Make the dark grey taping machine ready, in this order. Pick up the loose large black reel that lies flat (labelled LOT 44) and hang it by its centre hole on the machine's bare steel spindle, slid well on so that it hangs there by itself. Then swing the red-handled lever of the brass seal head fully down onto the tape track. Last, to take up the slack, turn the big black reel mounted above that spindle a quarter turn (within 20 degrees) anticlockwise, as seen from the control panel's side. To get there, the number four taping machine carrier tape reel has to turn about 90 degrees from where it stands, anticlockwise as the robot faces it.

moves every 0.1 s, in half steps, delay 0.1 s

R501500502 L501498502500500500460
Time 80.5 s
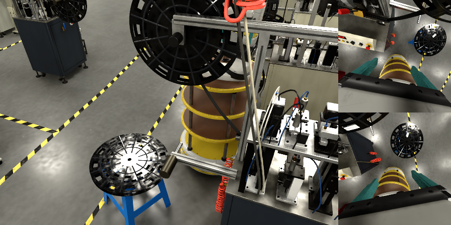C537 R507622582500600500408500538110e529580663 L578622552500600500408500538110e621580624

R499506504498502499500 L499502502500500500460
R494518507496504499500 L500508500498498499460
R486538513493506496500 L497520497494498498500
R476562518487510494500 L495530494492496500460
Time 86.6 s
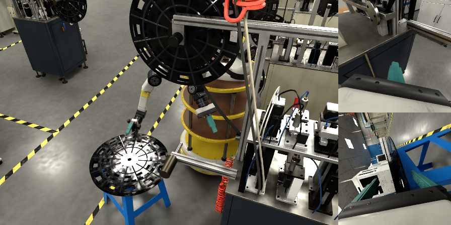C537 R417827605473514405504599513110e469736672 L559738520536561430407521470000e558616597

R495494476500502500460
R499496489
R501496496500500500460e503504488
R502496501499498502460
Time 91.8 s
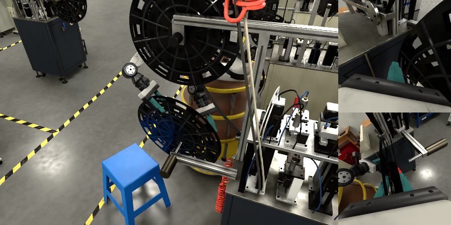C537 R493701527566570473448516416034e503621608 L559738520536561430407521470000e558616597

R530454434476482497500
R520466452482488497500
R515476471488494497500
R507486490
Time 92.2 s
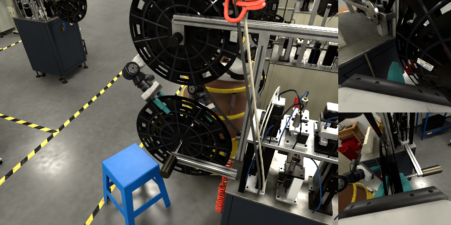C537 R499691511569567472461501408034e503630602 L559738520536561430407520470000e559616597

hold
hold
R504494501497500495500
hold
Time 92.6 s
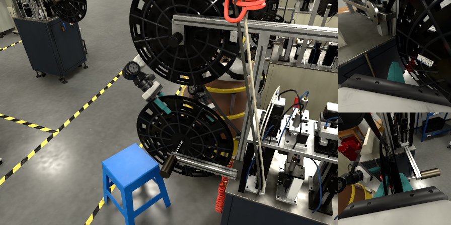C537 R499691511569567471462500408034e503630602 L559738520536561430407521470000e559616597

R502492499498500493500
R502492494
R502492486497500495500
R499490481
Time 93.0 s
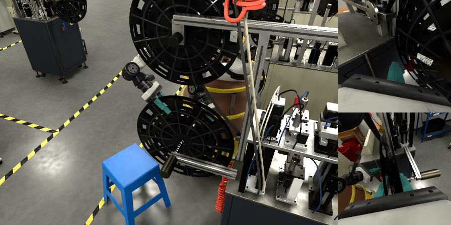C537 R499690510570566472462501408034e502632601 L559738520536561430407521470000e559616597

R495492480495502496500
R493496481
R493496481493502496500
R494496484491502495500
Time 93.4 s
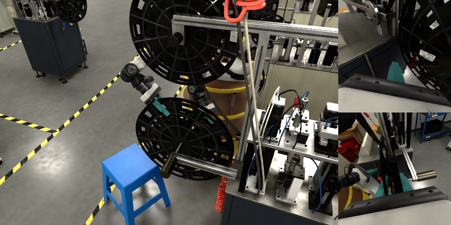C537 R498690504570565470461499408034e499641598 L559738520536561430407520470000e559616597

R492494483488504497500
R492494485488504497500
R492496485489502495500
R493498488491502495500
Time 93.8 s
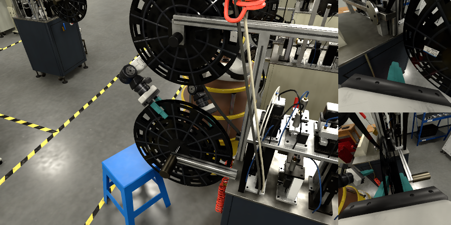C537 R495690500569563464459493409034e497645598 L559738520536561430407520470000e559616597

R496498491491502495500
R500496494
R502494499495500496500
hold
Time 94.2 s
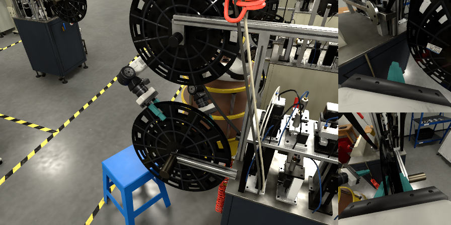C537 R493691497568562462458490410034e496648597 L559738520536561430407521470000e559616597

hold
R505494504
hold
hold
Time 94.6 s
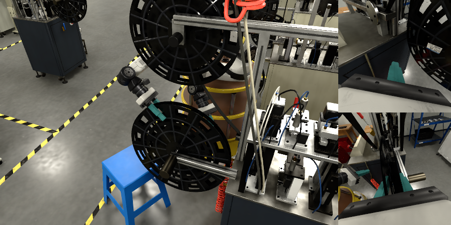C537 R493691497568562461458490410034e496647597 L559738520536561430407521470000e559616597

hold
hold
R506498502498500499540 L514486496502498501500
R506498502498500499540 L528468489
R505498504497500497540 L547444481501496502500
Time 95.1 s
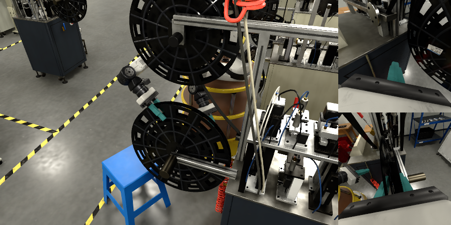C537 R494691497567563462459490410034e497647597 L562735519537562431407521469000e562613597

R503498505497500497540 L562428474501494502500
R505498504497500497540 L569420470502494501500
R503500503499500498540 L572416469502494501500
R501502504500500500540 L572416469502492501500
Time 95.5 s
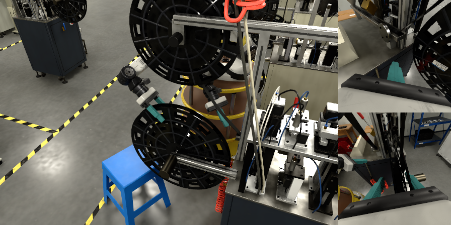C537 R494691497568562461459489410074e496648597 L576718513539563433408520465000e577601599

R503498503500502500500 L572416469502492501500
R506488502497502497500 L572416469499494502500
R506476500492500491500 L570418466499494502500
R505456497486502483500 L567420463502494501500
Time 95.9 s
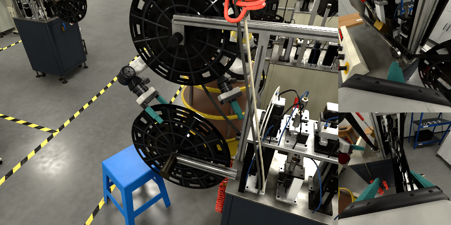C537 R494688497570559459458488410110e496647598 L591700505541564436410519461000e592592603

R505438497482502476500 L566422459502492501500
R506426500479502473500 L566424453502492501500
R507428504477502470500 L565426448502494501500
R513434512476500468500 L563428441500494500500
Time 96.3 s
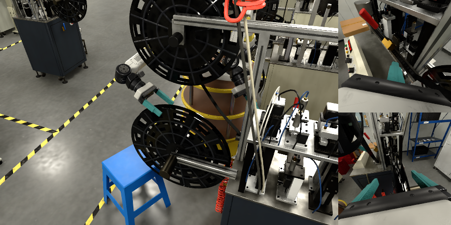C537 R495674496579538451454483413110e492643602 L605684495544566439412519457000e603589604

R517444522477500466500e488476519 L560430436500494500500
R525454528479498465500 L557434433502496501500
R532464534481496465500 L560436432500496500500
R539472538483494466500 L564446438499496502500
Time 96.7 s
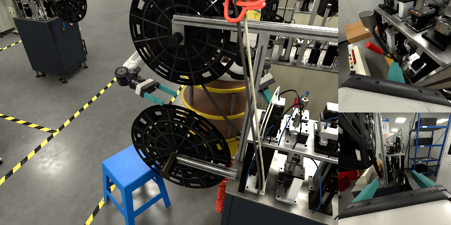C537 R500664501585508448450482415110e490636607 L618669480546567442414520453000e608591599

R544478542483492466500 L568460447499496502500
R548482541485492466500 L574482461
R549486539485490464500 L574502482
R549484533485490464500 L563520519
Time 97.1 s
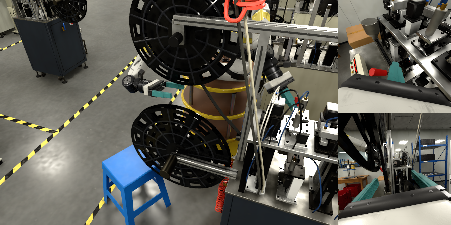C537 R510660509586480453450485415110e488633611 L633665471547567443414519452000e613593594

R546484528488490463500 L552532551
R541482524488490463500 L542542564
R537478517488490463500 L537554565
R533474508490490464500 L533564558
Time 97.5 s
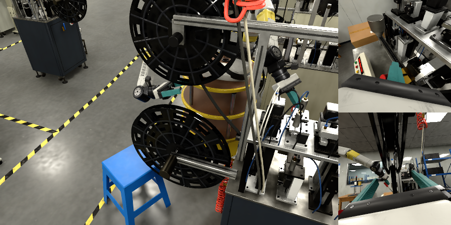C537 R519656514579452462453490412110e486638609 L643674483547567442414519452000e616589601

R529470502490492464500e495550480 L533568551
R521468498488492463500e490558483 L527570543
R514466494488492463500e491564481 L521568533
R509464490488492463500e500562477 L512558522
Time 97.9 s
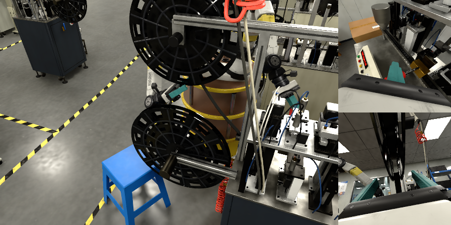C537 R524649512565430472457496410110e485649605 L649689491547567442414519452000e614589601

R507464490490494464460e505562474 L508544515
R507470492489494466460e507564477 L507532512
R504478495490494470460e508562479 L506520508
R502486499494496477460e509546484 L502512507
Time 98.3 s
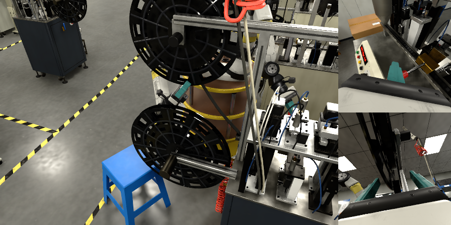C537 R525643510546413481460499408078e486661601 L650696493547567442414518452000e612591598

R503494503496498486460
R503498505498498493460
R501498502499500498461
R499498502500500500500
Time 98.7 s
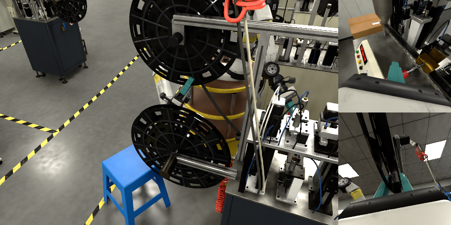C537 R525642510540410483462500408034e487664600 L650696493547567442414518452000e612591598

hold
L502506507
R490500505e490512505 L497498512
R476502512501500502500e477516516 L486486521
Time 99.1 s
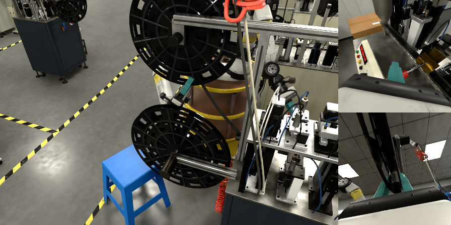C537 R525642510541410483462500408034e487664600 L650696493547567442414518452000e612591598

R448502522502500507500e467508528 L467462536
R423500534503500505500 L447440545501502498540
R400492542501500504500 L439428551500502500540
R393482546500500506500 L447430547500500500540
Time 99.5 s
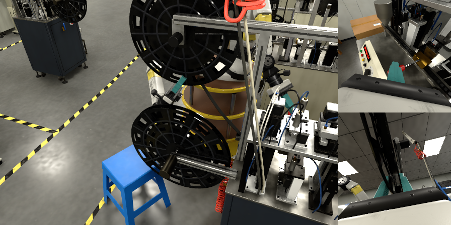C537 R512643516551416479462500408034e477661609 L641685501547567442414519452000e616585610

R392468548499500502500 L463448535502500499540
R397456545499500502500 L475466522502500499540
R402444542499500502500 L488482511500500500540
R409434540501500504500 L496494505500500500540
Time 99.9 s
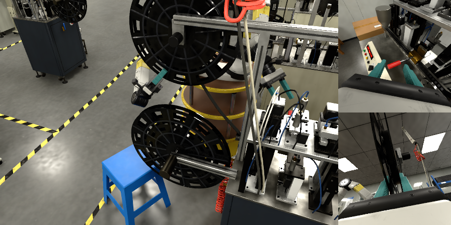C537 R493637523557422476462500408034e471656618 L635678506547567442414519452069e619582617

R417422536501500504500 L499498502500500500530
R426416532503500505500
R433404530499500502500
R445400525499500502500
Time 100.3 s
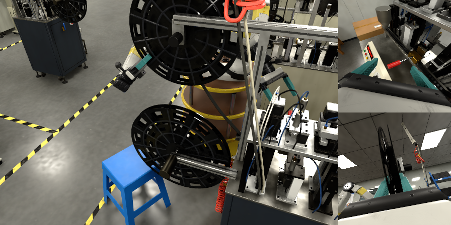C537 R475619531565429473461500408034e467646627 L635677507547567442414520452110e619582617

R459402519501500504500
R470408516499500502500
R480430511498500499500
R490456507497500495500
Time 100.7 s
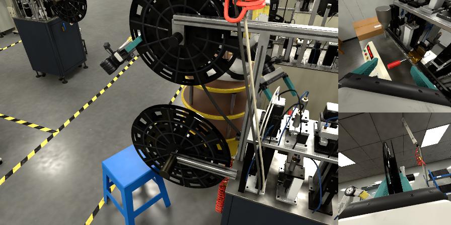C537 R469603534570435471462500408033e469641628 L635677506547567442414519452110e619582617

R494476505
hold
hold
hold
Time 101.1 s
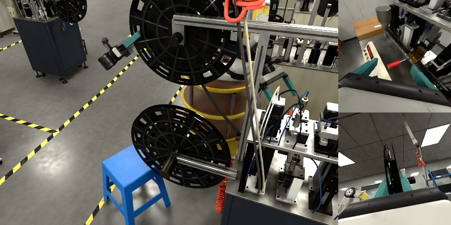C537 R468600534571436470462500408034e469640627 L635677506547567442414519452110e619582617

hold
hold
L501498504
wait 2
L501498502
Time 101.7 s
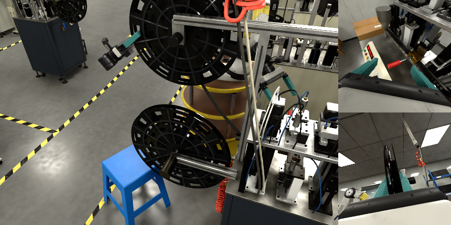C537 R468600534571436471462500408034e469641627 L635677507547567442414519452110e619582618

hold
R499494504498500493540
R499494504498500493540
R499494504498500493540
R499494504497500495540
R499498502497500495531
hold
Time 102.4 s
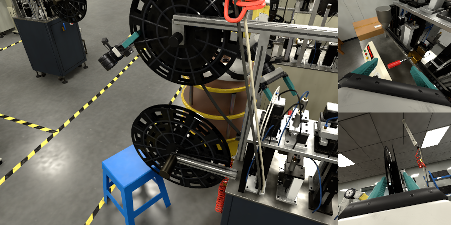C537 R468599534570434471461500408074e469641627 L635677507547567442414519452110e619582618

R501500502499500498536
R494508507499504498500
R483524510497506495500
R466546517495512490500
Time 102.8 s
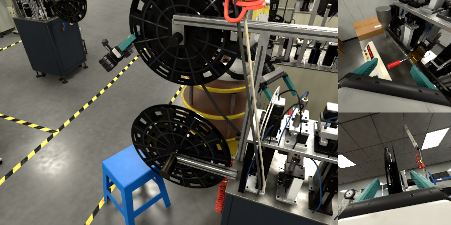C537 R466601535567432471460499408110e468642629 L635677507547567442414519452110e619582618

R450564521493518488500e477526522
R441572524492520485500
R446570522492520485500
R460554517495514490500
